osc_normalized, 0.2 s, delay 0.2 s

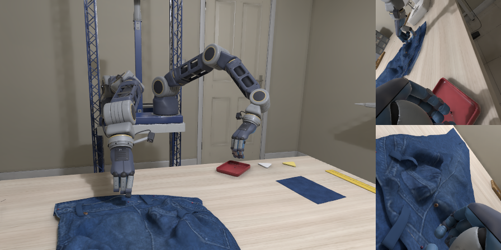R 980 -102 30, 0 0 -100, 100 -1 0, 5, tips 15 27 91, 15 52 92, 5 36 62, -8 34 55. L 782 297 47, 1 0 -100, -50 87 -1, 9, tips 13 -28 105, 18 -51 105, 3 -49 104, -10 -48 102. Camera 1581 -113 325, -95 26 -19, 26 97 1

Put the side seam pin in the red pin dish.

[0.000, 0.001, 0.000, 0.000, 0.000, 0.000, 0.88, 0.000, 0.000, 0.000, 0.000, 0.000, 0.000, 0.000, 0.000, 0.000, 0.000, 0.000, 0.000, 0.195, -0.222, 0.004, -0.018, -0.141, 0.013, 0.80, 0.000, 0.000, 0.000, 0.000, 0.000, 0.000, 0.000, 0.000, 0.000, 0.000, 0.000, 0.000]
